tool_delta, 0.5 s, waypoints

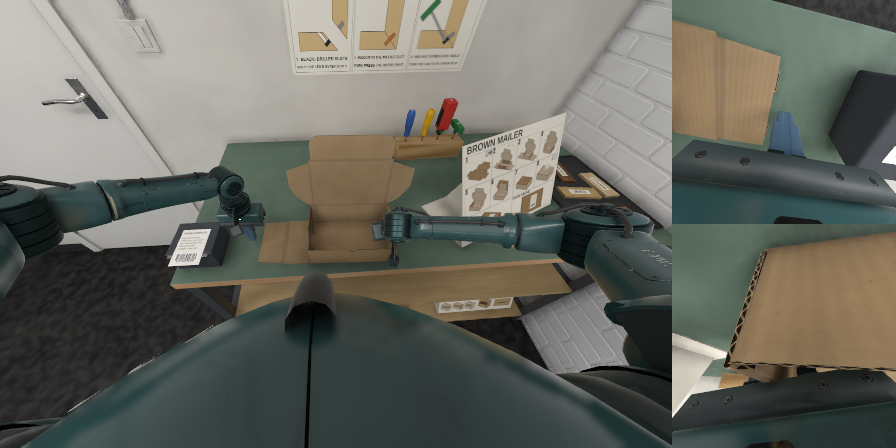R 166 558 422, 13 81 57, -97 21 -7, 24. L -252 549 392, 0 100 0, -100 0 -4, 0. Base. Head -4 51. Camera 585, 0 78 62, 100 0 0

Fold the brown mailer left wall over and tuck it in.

R506500510501499500500 L488480530500500504501 B500500501
